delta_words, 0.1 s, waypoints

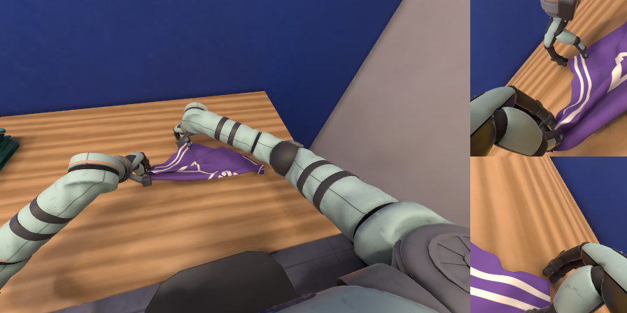R -183 507 440, 0 100 0, -75 0 66, 46, tips 12 10 104, 18 69 105, 4 69 105. L -261 456 268, -1 100 5, 15 5 -99, 0, tips 15 -37 103, 17 -49 105, 3 -49 105. Base. Head -15 45. Camera 1339, 3 80 60, 100 -4 0

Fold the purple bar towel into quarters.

R down 3 near 1 tipaway 0 close 1t500500500i500499500m500499500 L right 0 tipaway 0t500486494i500511495m500505497 B500500500 E501500
